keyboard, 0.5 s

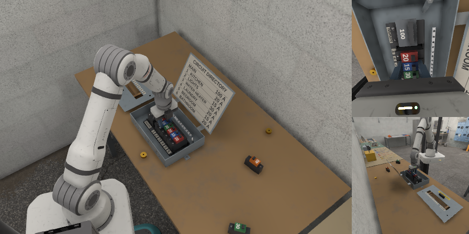R -72 1093 820, 0 100 0, 83 0 56, 39. Base. Camera 2019, -2 79 61, 100 2 0

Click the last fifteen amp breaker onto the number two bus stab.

> r9 z13
